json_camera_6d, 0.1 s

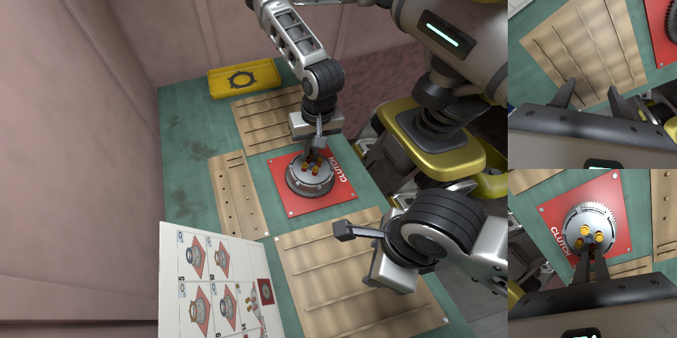R 146 -50 600, 10 54 84, -99 17 1, 11. L 222 172 429, 9 54 84, 45 -77 45, 60. Base. Camera 599, -9 -54 -84
{"right": {"position": [0.146, -0.050, 0.600], "rotation": [0.141, 0.825, -0.547, -0.985, 0.172, 0.006], "gripper": 0.011}, "left": {"position": [0.222, 0.172, 0.429], "rotation": [-0.889, -0.334, 0.313, 0.448, -0.773, 0.449], "gripper": 0.060}, "base": [0.000, 0.000, 0.000]}

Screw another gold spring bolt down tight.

{"right": {"position": [0.146, -0.050, 0.603], "rotation": [0.141, 0.825, -0.547, -0.985, 0.172, 0.006], "gripper": 0.000}, "left": {"position": [0.222, 0.172, 0.429], "rotation": [-0.889, -0.333, 0.314, 0.448, -0.773, 0.449], "gripper": 0.060}, "base": [0.000, 0.000, 0.000]}
